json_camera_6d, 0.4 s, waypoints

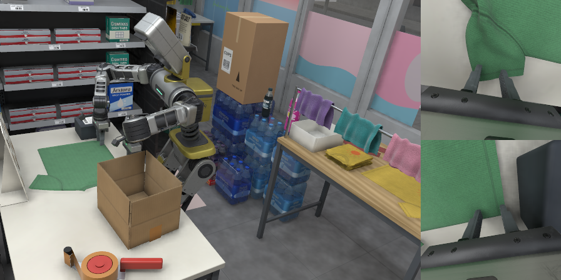R -545 4 1902, -12 88 46, -51 -45 73, 37. L -361 108 1747, -12 88 46, -51 -45 73, 37. Base. Camera 956, 12 -88 -46
{"right": {"position": [-0.545, 0.004, 1.902], "rotation": [-0.849, 0.149, -0.507, -0.514, -0.453, 0.728], "gripper": 0.037}, "left": {"position": [-0.361, 0.108, 1.747], "rotation": [-0.849, 0.145, -0.509, -0.514, -0.451, 0.729], "gripper": 0.037}, "base": [0.000, 0.000, 0.000]}

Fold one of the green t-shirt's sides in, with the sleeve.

{"right": {"position": [-0.544, 0.008, 1.903], "rotation": [-0.849, 0.148, -0.508, -0.515, -0.451, 0.729], "gripper": 0.023}, "left": {"position": [-0.362, 0.111, 1.749], "rotation": [-0.849, 0.150, -0.506, -0.514, -0.452, 0.729], "gripper": 0.024}, "base": [0.000, 0.000, 0.000]}
